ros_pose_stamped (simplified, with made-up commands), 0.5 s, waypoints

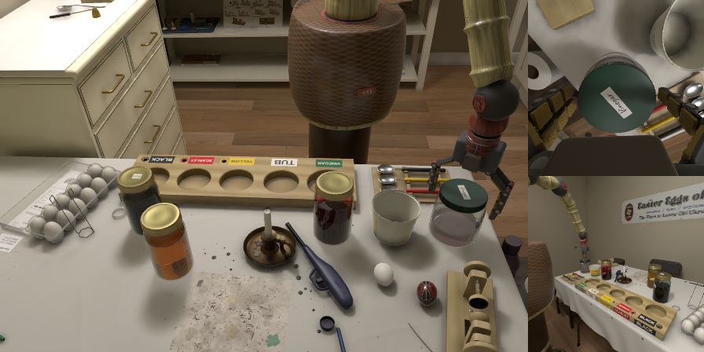R 663 54 105, -2 -1 -100, -76 -65 2, 132. Camera 1325 -535 837, -77 14 -63, 22 97 -6
pose: {position: {x: 0.6634, y: 0.0539, z: 0.1047}, orientation: {x: 0.907, y: -0.420, z: -0.006, w: 0.007}}
gripper: {position: 0.1320}

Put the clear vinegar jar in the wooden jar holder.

pose: {position: {x: 0.6625, y: 0.0535, z: 0.0731}, orientation: {x: 0.908, y: -0.420, z: -0.003, w: 0.005}}
